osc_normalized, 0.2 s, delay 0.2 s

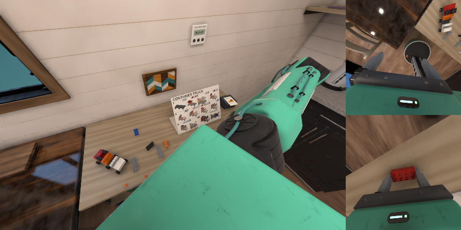R 151 -675 19, -1 0 -100, 65 76 -1, 63. L 391 372 501, 0 0 -100, 0 -100 0, 110. Base. Head -46 49. Camera 107 -57 797, 46 -47 -75, -72 -70 0

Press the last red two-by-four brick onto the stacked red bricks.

[0.190, 0.277, 0.083, -0.002, 0.000, 0.095, 0.09, -0.004, 0.003, 0.000, 0.000, 0.000, 0.000, -1.00, 0.000, 0.000, 0.000, 0.000, 0.000]
